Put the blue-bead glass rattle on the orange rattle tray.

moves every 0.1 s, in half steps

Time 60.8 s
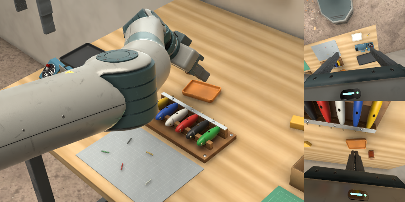C538 R519681504549575545433500574003e480605392 L427628494500600500441500581128e351573528

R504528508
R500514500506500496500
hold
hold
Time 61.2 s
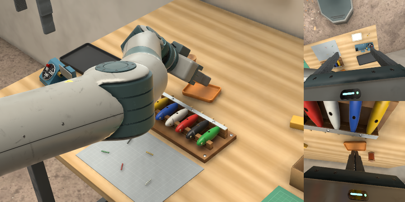C538 R520685505552571548432499574003e479609392 L427628493500600500441500581128e351573528

hold
hold
R495508490
R488516485
R485520482
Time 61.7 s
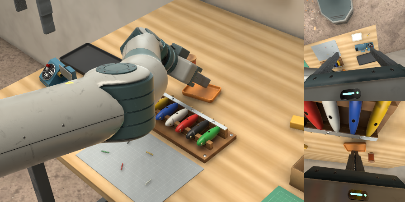C538 R519686505552571548432499574003e479610391 L427628494500600500441500581128e351573528

R488516485
R493510489
hold
hold
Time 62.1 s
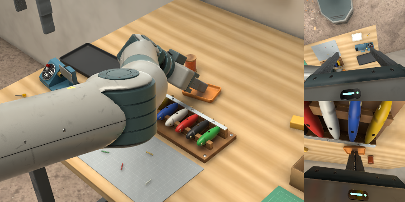C538 R517688503552571548432499574003e480611390 L427628493500600500441500581128e351573528

R499500496
hold
hold
R499498497500500500512
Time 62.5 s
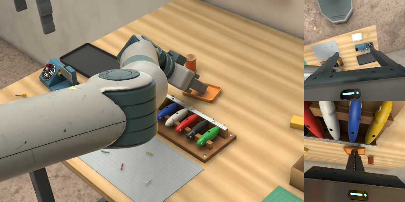C538 R518688503552571548432499574003e480611390 L427628494500600500441500581128e351573528

hold
hold
hold
R498486495
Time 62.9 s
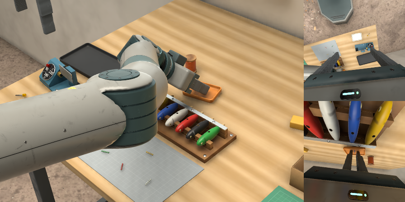C538 R518689503552571548432499574015e480611390 L427628494500600500441500581128e351573528

R494468492
R486438485500500500515
R475408474
R465388466500500500509
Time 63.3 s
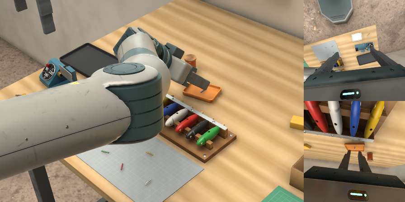C538 R516681502552571548432499574030e483606387 L427628494500600500441500581128e351573528

R459382460
R464402464
R476438477
hold
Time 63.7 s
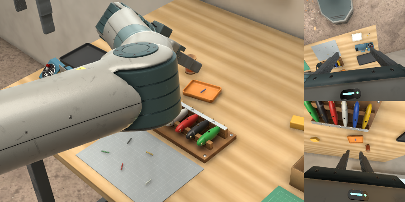C538 R510665496552570548432499574039e488596382 L427628493500600500441500581128e351573528

hold
hold
R499496496
hold
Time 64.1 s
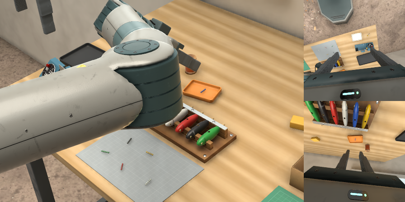C538 R510664496552571548432499574039e488595382 L427628494500600500441500581128e351573528

R499496496
hold
hold
hold
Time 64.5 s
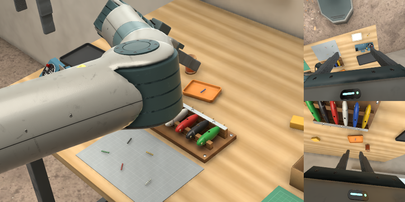C538 R510664496552571548432499574039e488595382 L427628494500600500441500581128e351573528

hold
hold
hold
hold
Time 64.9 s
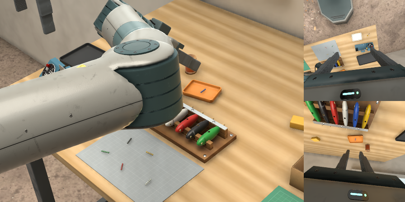C538 R510664496552571548432499574039e488595382 L427628493500600500441500581128e351573528

done
